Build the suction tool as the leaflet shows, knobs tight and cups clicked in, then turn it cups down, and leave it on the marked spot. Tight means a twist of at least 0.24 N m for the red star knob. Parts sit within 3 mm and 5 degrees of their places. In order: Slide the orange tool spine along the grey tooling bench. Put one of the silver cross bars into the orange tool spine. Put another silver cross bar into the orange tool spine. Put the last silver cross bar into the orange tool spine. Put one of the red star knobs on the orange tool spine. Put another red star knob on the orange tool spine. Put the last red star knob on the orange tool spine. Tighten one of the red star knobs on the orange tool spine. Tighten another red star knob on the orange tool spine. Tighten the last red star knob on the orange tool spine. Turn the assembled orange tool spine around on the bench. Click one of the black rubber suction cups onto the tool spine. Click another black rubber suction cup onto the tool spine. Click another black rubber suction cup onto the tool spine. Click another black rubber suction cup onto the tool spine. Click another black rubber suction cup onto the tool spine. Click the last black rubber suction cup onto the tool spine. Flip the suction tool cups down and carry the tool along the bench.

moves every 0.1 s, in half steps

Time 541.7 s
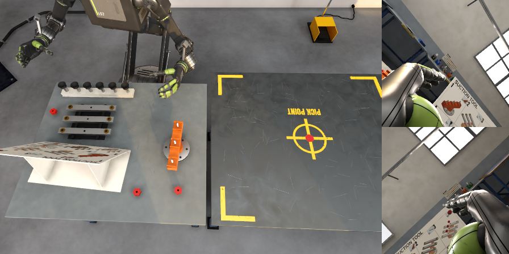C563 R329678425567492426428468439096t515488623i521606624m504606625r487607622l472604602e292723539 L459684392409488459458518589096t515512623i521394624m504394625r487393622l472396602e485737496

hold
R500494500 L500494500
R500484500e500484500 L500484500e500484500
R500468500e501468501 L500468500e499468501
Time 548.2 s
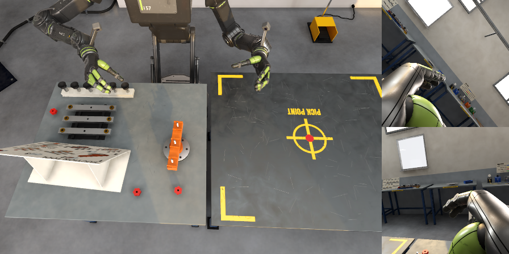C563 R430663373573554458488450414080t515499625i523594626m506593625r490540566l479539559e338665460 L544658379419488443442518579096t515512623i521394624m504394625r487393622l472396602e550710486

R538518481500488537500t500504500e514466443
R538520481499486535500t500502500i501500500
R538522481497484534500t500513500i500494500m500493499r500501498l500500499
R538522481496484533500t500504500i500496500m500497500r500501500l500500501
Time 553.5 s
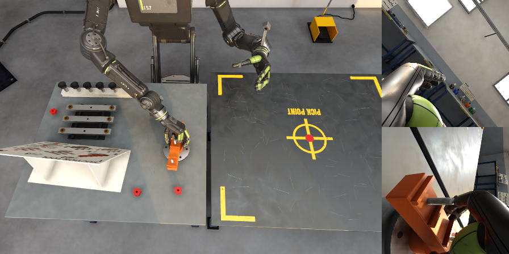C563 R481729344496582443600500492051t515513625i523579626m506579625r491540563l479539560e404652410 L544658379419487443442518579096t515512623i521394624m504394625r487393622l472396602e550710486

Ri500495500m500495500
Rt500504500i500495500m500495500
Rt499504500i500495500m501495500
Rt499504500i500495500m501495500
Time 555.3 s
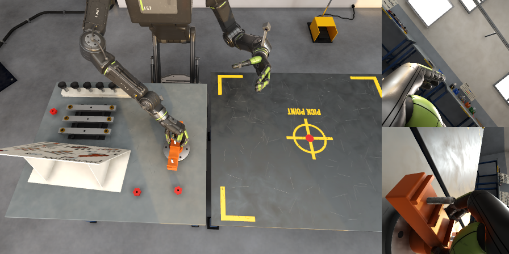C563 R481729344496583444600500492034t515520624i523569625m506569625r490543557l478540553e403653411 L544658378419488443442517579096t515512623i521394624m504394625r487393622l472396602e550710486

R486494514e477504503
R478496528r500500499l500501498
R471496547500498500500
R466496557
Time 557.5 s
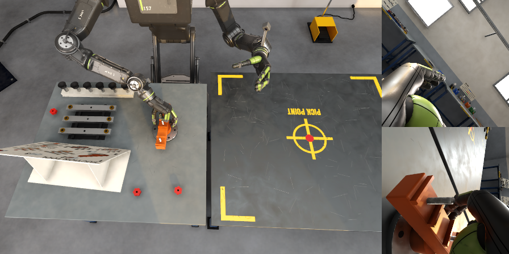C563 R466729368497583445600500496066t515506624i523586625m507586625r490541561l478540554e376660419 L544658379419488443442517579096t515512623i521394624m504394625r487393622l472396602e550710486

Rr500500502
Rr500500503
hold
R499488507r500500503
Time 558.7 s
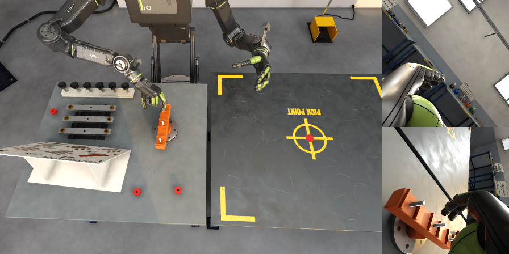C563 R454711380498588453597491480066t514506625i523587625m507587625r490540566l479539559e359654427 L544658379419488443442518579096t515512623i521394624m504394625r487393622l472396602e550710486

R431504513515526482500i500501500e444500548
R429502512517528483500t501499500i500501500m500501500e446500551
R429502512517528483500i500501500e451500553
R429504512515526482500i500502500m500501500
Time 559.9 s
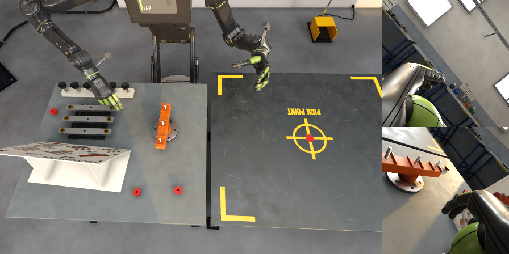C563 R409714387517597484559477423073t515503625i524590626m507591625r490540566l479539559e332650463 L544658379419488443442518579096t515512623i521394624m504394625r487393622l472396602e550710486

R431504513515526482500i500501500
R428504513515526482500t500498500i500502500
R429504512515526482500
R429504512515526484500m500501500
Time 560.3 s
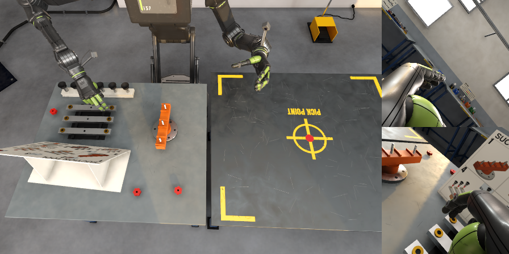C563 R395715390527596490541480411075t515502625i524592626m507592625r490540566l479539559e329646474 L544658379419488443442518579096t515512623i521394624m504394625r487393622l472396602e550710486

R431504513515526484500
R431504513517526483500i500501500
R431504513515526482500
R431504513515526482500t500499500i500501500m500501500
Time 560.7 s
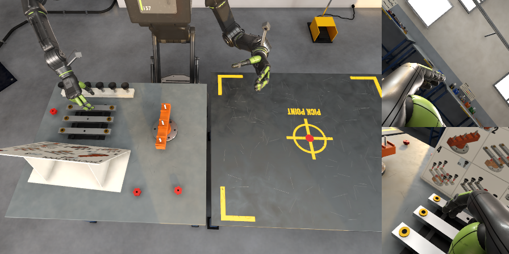C563 R380717393537593496520487403077t515501625i524593626m507593625r490540566l479539559e327643481 L544658379419488443442518579096t515512623i521394624m504394625r487393622l472396602e550710486

R431504513515526482500
R438504512515524484500i500501500m500502500
R449502512513520487500
R468500507508514491500
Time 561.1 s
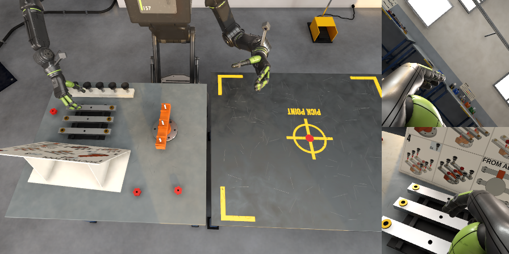C563 R365718395549587498499498400079t515500625i524594626m507594625r490540566l479539559e327641486 L544657379419488443442518579096t515512623i521394624m504394625r487393622l472396602e550710486

R486500503
hold
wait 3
R503498500
hold
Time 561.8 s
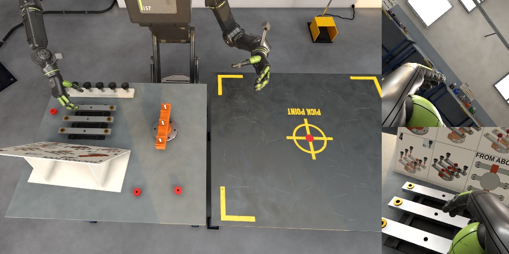C563 R363718396550587498496500400080t515500625i524594626m507595625r490540566l479539559e327641487 L544658379419488443442518579096t515512623i521394624m504394625r487393622l472396602e550710486

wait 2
Rt500499500i500501500m499499500
Rt500497500i498504500m499486497
Rt500493499i495508499m498461481
Rt500490498i493509498m499455463
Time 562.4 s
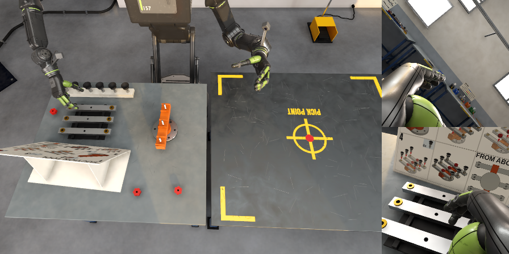C563 R363718396550587498496500400073t515495624i520600625m505566614r490540566l479539559e327641486 L544658379419488443442518579096t515512623i521394624m504394625r487393622l472396602e550710486

Rt500491498i494507498m501468458
Rm501486472
hold
Rm500499493
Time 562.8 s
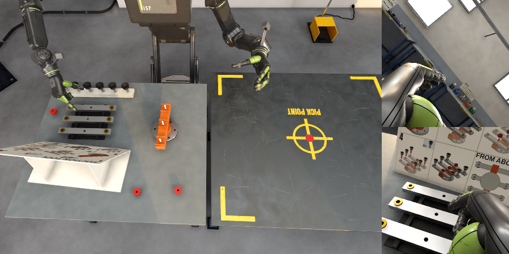C563 R363718396550587498496500400072t515488623i516606623m506543579r490540566l479539559e327641486 L544658379419488443442518579096t515512623i521394624m504394625r487393622l472396602e550710486

hold
hold
hold
R511518497t500511502i499490502
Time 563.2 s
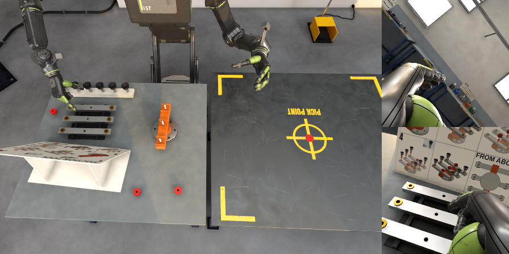C563 R363719395550587498496500400072t515488623i516605624m506544574r490540566l479539559e327641486 L544657379419488443442518579096t515512623i521394624m504394625r487393622l472396602e550710486

R520540494t500517502i499482502
R527556493500498500500t500516501i500483501
R530560493t500511500i500488500
R527550496t500511500i500488500e506520466
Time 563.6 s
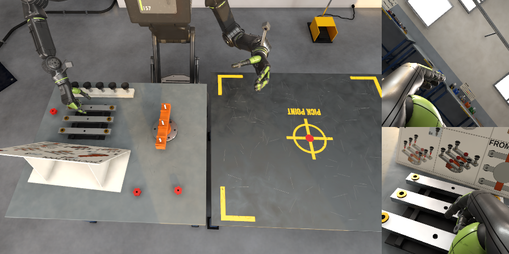C563 R369731394550586499497500400043t515506624i515585625m506544574r490540566l479539559e328646480 L544658379419488443442518579096t515512623i521394624m504394625r487393622l472396602e550710486

R521536498t500506500i500495500
R511516500t501517499i501484499m500500498r500500498l500500498
R506506503t500503500i500497500m501500500r499500500l500499500
Rt500502500
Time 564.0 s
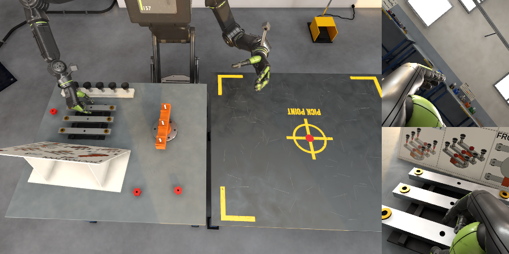C563 R371735394550587499497500400026t515518624i515574625m506544573r490540566l479539559e328648477 L544658379419488443442518579096t515512623i521394624m504394625r487393622l472396602e550710486

Rm500500501r500500501l500500501
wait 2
Rt500506500i500495500
hold
Rt500506500i500495500
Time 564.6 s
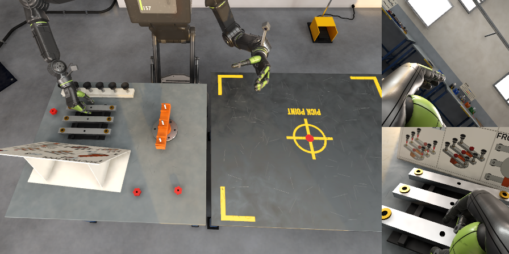C563 R371735394550587499497500400024t515520625i515574625m506544574r490540566l478539559e328648477 L544658379419488443442518579096t515512623i521394624m504394625r487393622l472396602e550710486

Rt500505500i500495500
Rt500504500i500495500
Rt500504500i500495500
Rt500505500i500495500
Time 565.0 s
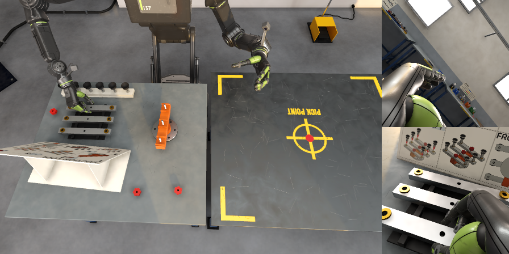C563 R371735394550587499497500400016t515525625i515568626m506544574r490540566l478539559e328648477 L544658379419488443442518579096t515512623i521394624m504394625r487393622l472396602e550710486

Rt500505500i500499500
Rt500507498i501493498r500500499
Rt501514496i502485496m500500497r500500497l501500497
Rt502520493i503479493
Rm500500497r500500497
R500496500i503480494m500500497r500500497l501500498
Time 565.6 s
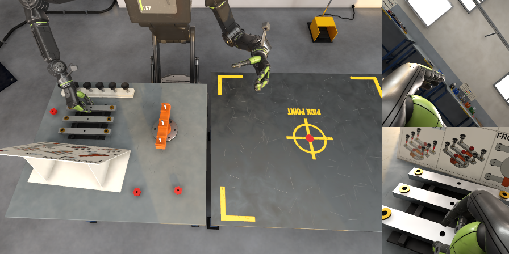C563 R371735394550587499497500400013t515527624i516567625m506544571r490540563l479539557e328648477 L544658379419488443442518579096t515512623i521394624m504394625r487393622l472396602e550710486

R500492500m500500497r500500497l501500498
R500480500m500500497r500500497l500500498
R501468501i502479493m500500497r500500497l500500498
R507452501
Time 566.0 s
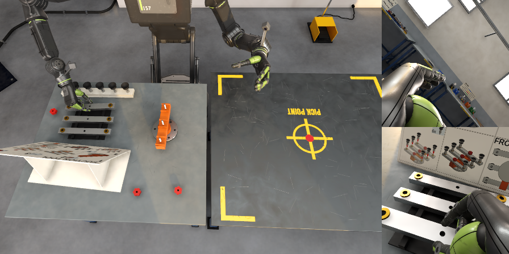C563 R371730394550587499497500400013t515527624i515567625m506544567r490540559l479539554e328646478 L544658379419488443442518579096t515512623i521394624m504394625r487393622l472396602e550710486

R516436501m500500497r500501497l500501498
R534430500
R558434498m500500497
R576438494m500501498r499501499l500501499
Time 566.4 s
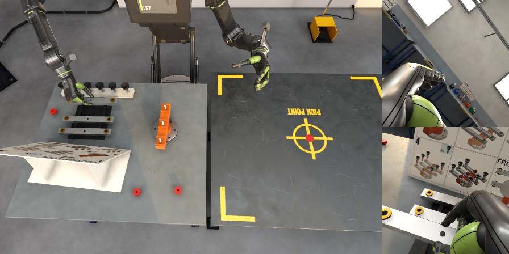C563 R378718394550587499498500400013t515527624i515567625m506544564r490541557l479540552e327642481 L544657379419488443442518579096t515512623i521394624m504394625r487393622l472396602e550710486

R583440493500502500500
R588440494
R590442494r500502499l500501499
R590446494e507500453
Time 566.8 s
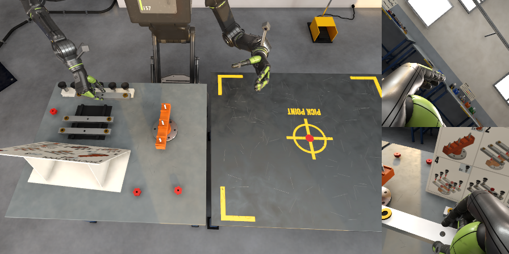C563 R400704392550587498497500400014t515527624i515567625m506545563r490542556l478542551e328642476 L544658379419488443442518579096t515512623i521394624m504394625r487393622l472396602e550710486

R593452494e512496439
R596460494
R599470494
R602482494500502500500
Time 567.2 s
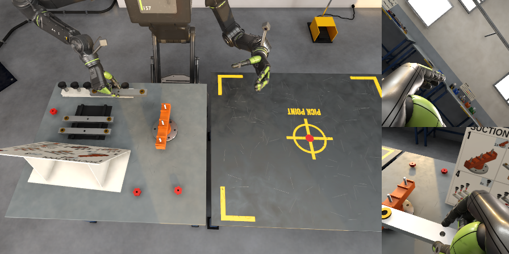C563 R421697391550587499497500400014t515527624i515567625m506545563r490543556l478542551e332643461 L544658379419488443442518579096t515512623i521394624m504394625r487393622l472396602e550710486

R605492494
R605502494
R602512494e567528409
R599520494e570530418
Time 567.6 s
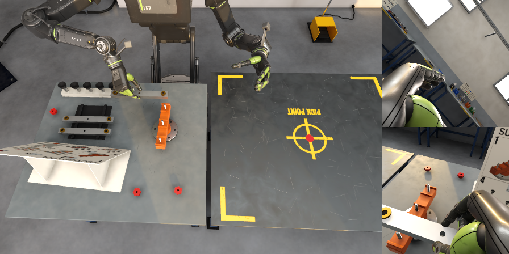C563 R444698389550587499497500400014t515527624i515567625m506545563r490543556l478542551e344649440 L544658379419488443442517579096t515512623i521394624m504394625r487393622l472396602e550710486

R598524495e580534425
R593528497499502499500e583538436
R586534498e580538447
R565538500
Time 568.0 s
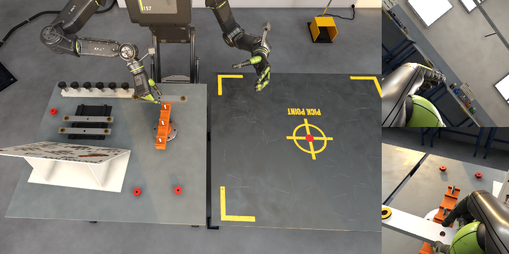C563 R464706388550586498496500400014t515527624i515567625m506545563r490543556l478542551e362657426 L544658379419488443442517579096t515512623i521394624m504394625r487393622l472396602e550710486

R531538500
R507528501
R497512503
R496500501
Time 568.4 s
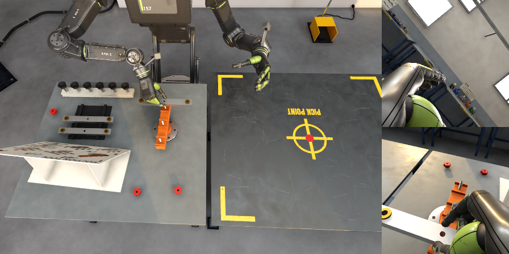C563 R466711388550586498496500400014t515527624i515567625m506545563r490543556l478542551e366662424 L544658379419488443442518579096t515512623i521394624m504394625r487393622l472396602e550710486

hold
hold
hold
hold
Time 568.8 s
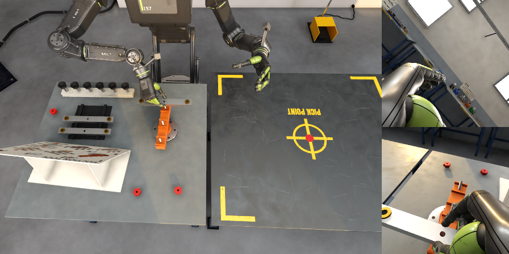C563 R466711388550586498496500400014t515527624i515567625m506545563r490543556l478542551e366662424 L544658379419488443442517579096t515512623i521394624m504394625r487393622l472396602e550710486

R494496503
hold
hold
hold
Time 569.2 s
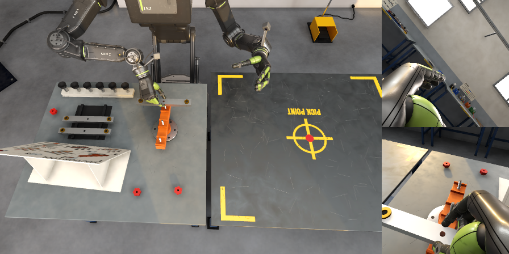C563 R466711388550586498496500400014t515527624i515567625m506545563r490543556l478542551e366662425 L544658379419488443442517579096t515512623i521394624m504394625r487393622l472396602e550710486

R499498501500500503500
R500502500499500504500
R500506500499502504500
R499508501
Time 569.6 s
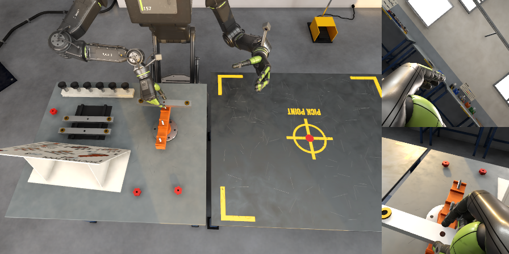C563 R466713388548588497495499400014t515527624i515567625m506545563r490543556l478542551e367662424 L544658379419488443442517579096t515512623i521394624m504394625r487393622l472396602e550710486

R499508501
R499508501
R499508501
R499508501
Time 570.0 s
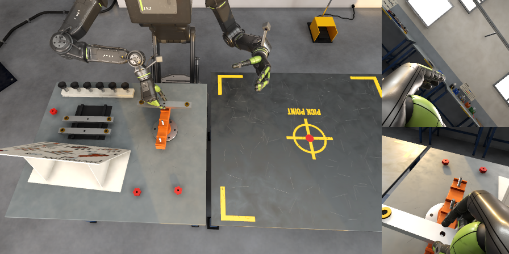C563 R466715388548588497495499400014t515527624i515567625m506545563r490543556l478542551e367664424 L544658379419488443442517579096t515512623i521394624m504394625r487393622l472396602e550710486

R499508501
R497506503
R497506503t501519495
R499508501
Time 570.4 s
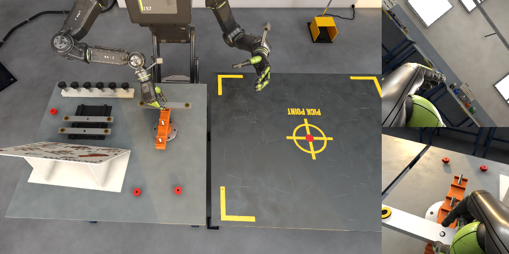C563 R466717388548588497495499400014t515527624i515566625m506545563r490543556l478542551e368665425 L544658379419488443442517579096t515512623i521394624m504394625r487393622l472396602e550710486

R499508501
R499508501
R497508503e501498499
R497508503
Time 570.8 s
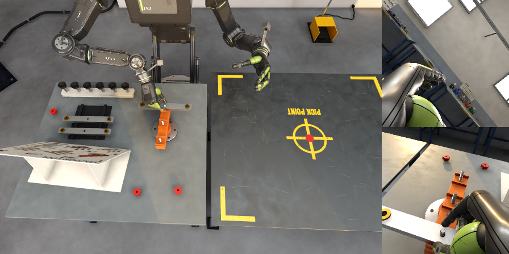C563 R466720388548588497495499400014t514527624i515566625m506545563r490543556l478542551e368666425 L544658379419488443442517579096t515512623i521394624m504394625r487393622l472396602e550710486

R499504501
R499502501
hold
hold
R499496501500500500500
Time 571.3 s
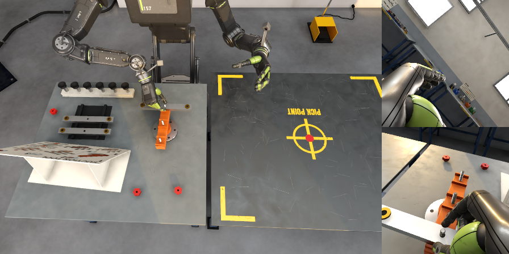C563 R466720388548588497495499400014t514526624i515566625m506545563r490543556l478542551e368666425 L544658379419488443442517579096t515512623i521394624m504394625r487393622l472396602e550710486

hold
hold
hold
R499498501t502519495i503482495
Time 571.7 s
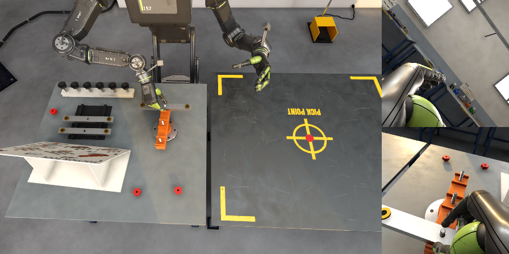C563 R466720388548588497495499400014t514527624i515566625m506545563r490543556l478542551e368666425 L544658379419488443442517579096t515512623i521394624m504394625r487393622l472396602e550710486

Rt501509498i501492498
Rt500499500i500501500
Rt500498500i500503500
Rt500496500i500505500
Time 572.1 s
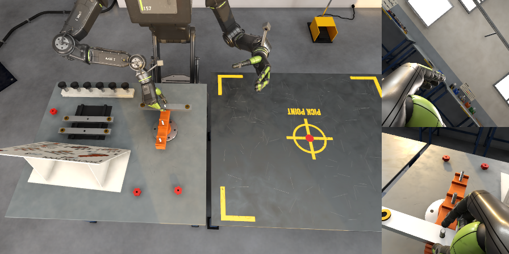C563 R466720387548588497495499400017t514524625i515567625m506545563r490543556l478542551e368666425 L544658379419488443442517579096t515512623i521394624m504394625r487393622l472396602e550710486

Rt501490500i500511500m500499504r500499502l500499501
Ri500509500m500499506r500498506l501498505
Rt500495500m500500506r500499504l500498504
Rt500499500i500501500m500500506r500497504l501498504
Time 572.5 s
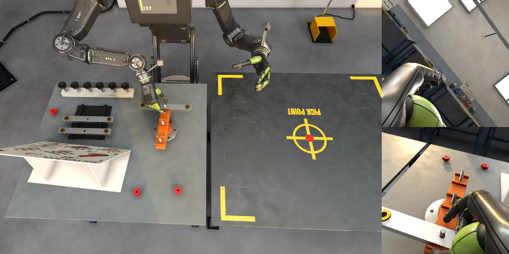C563 R466720387548588497495499400030t515515625i515577625m506544568r490541560l478540554e368666425 L544658379419488443442517579096t515512623i521394624m504394625r487393622l472396602e550710486

Rm500500505r500498504l501499504
Rm500499504
Rm500500502l500500503
Rm500500501r500500502
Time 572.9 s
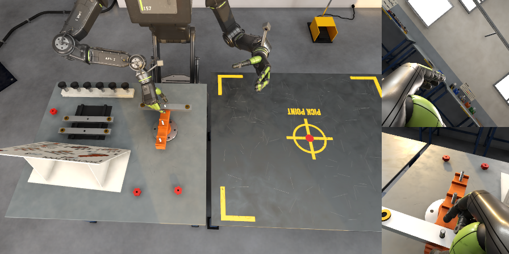C563 R466720387548588497495499400030t515516625i515577625m506543574r490539564l479539558e368666425 L544658379419488443442517579096t515512623i521394624m504394625r487393622l472396602e550710486

R497484503
R497464503r500501501
R486444503r500501501
R467430499e466450503
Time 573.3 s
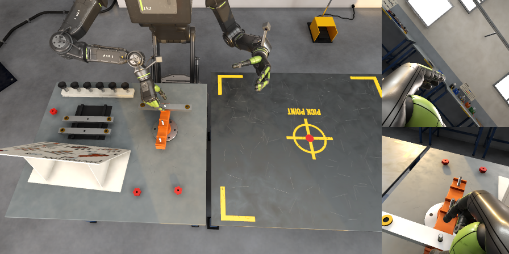C563 R465714387548588497495499400030t515516625i515577625m506544574r490540566l478539559e366663425 L544658379419488443442517579096t515512623i521394624m504394625r487393622l472396602e550710486

R438442497501498499500e442444521
R409466495
R394482493
R390484492
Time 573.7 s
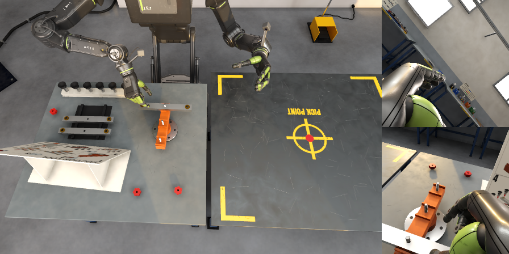C563 R447705386548588497496500400030t515516625i515577625m506544574r490540566l478539559e351653434 L544658379419488443442517579096t515512623i521394624m504394625r487393622l472396602e550710486

R390488492e428462575
R391492493
R392496492501498499500
R392502492
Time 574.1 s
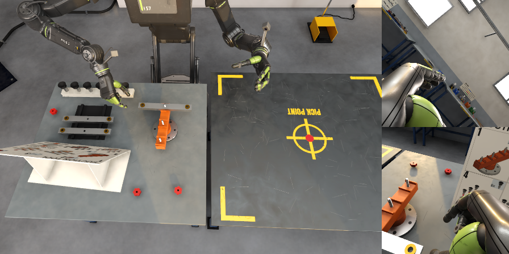C563 R423704384549587498496500400030t515516625i515577625m506544574r490540566l478539559e337646451 L544658379419488443442518579096t515512623i521394624m504394625r487393622l472396602e550710486

R392506492
R394512493
R394516493500498500500
R395520492e483484545
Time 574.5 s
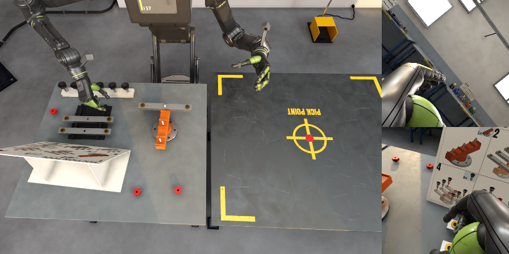C563 R400706382549587498497500400030t515516625i515577625m506544574r490540566l478539559e331643465 L544658379419488443442518579096t515512623i521394624m504394625r487393622l472396602e550710486

R397526493e489488534
R397528493500498497500
R400530493
R400530493
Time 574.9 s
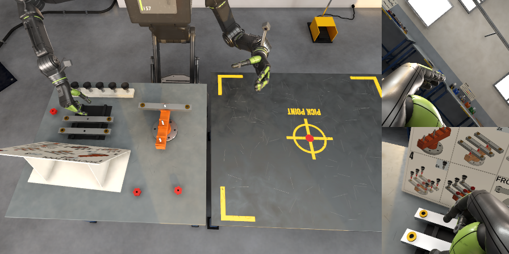C563 R377713379550586498497500400030t515516625i515577625m506544574r490540566l478539559e329642471 L544658379419488443442518579096t515512623i521394624m504394625r487393622l472396602e550710486

R412526495
R429520495
R459510496
R486502500
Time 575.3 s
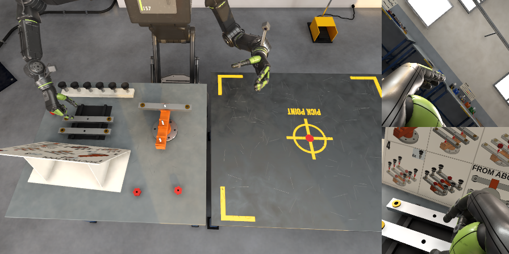C563 R361718378550587498497500400030t515516625i515577625m506544574r490540566l478539559e329645472 L544658379419488443442518579096t515512623i521394624m504394625r487393622l472396602e550710486

hold
hold
R501498501
hold
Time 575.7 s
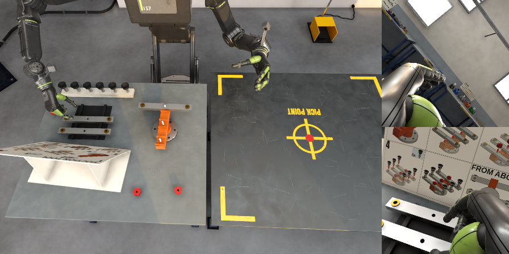C563 R361718378550587499497500400030t515516625i515577625m506544574r490540566l478539559e329645472 L544658379419488443442518579096t515512623i521394624m504394625r487393622l472396602e550710486

R504504501
R516522501
R527542501500498500500
R534556500
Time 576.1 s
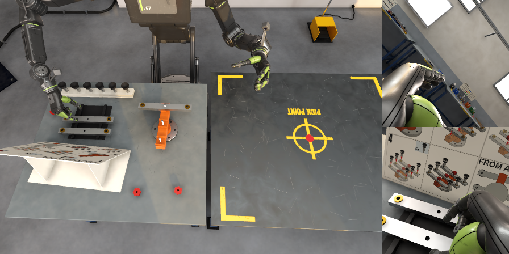C563 R365725378550587499498500400030t515516625i515577625m506544574r490540566l478539559e330647470 L544658379419488443442518579096t515512623i521394624m504394625r487393622l472396602e550710486

R533558498
R530548498
R520532500
R510514501
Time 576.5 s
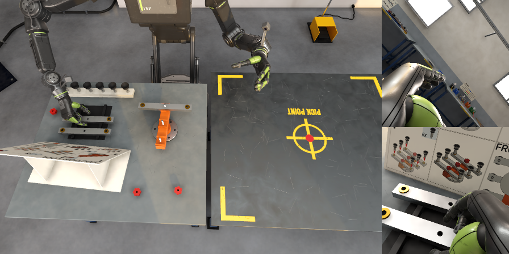C563 R370734378550587499498500400030t515516625i515577625m506544574r490540566l478539559e332652465 L544658379419488443442518579096t515512623i521394624m504394625r487393622l472396602e550710486

hold
hold
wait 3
R503498503
hold
